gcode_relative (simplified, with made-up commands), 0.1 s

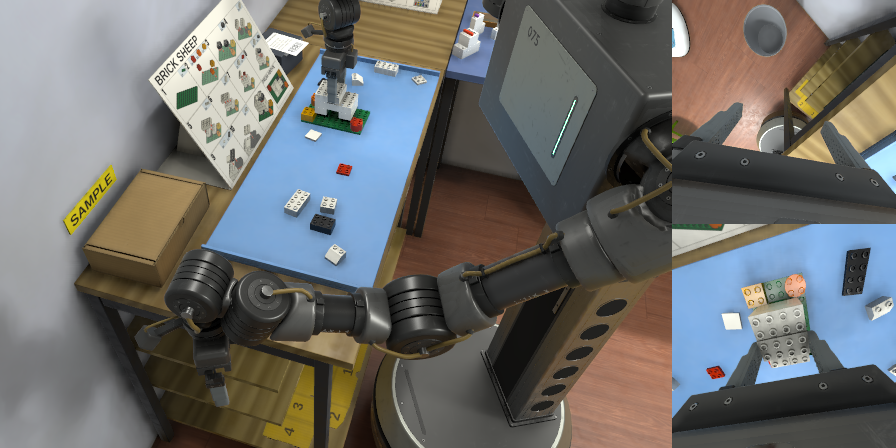R 316 -556 95, 0 0 -100, -47 -88 0, 62. L 638 163 112, 0 0 -100, 0 -100 0, 110. Base. Camera 562 614 927, -14 -65 -75, -98 18 3

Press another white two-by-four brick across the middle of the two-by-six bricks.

T1 G91 G1 X0.0 Y0.0 Z-4.6 A0.0 B0.0 C0.0 S52.4
